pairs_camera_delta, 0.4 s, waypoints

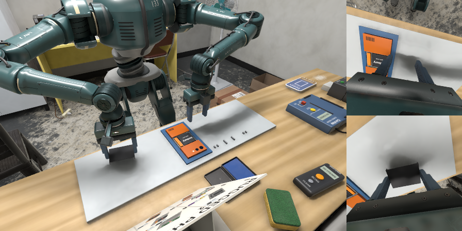R -170 118 625, 0 79 61, -96 17 -22, 79. L 95 0 750, 1 79 61, 86 -31 40, 61. Base. Camera 533, -1 -79 -61

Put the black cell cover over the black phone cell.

R: position x=+94 y=-26 z=+30 rotation rx=+0.1 ry=-4.7 rz=-3.7 grip=-6 | L: position x=+80 y=-44 z=+8 rotation rx=+0.2 ry=+0.1 rz=-0.1 | base forward=+0 left=+0 turn_left=+0.0
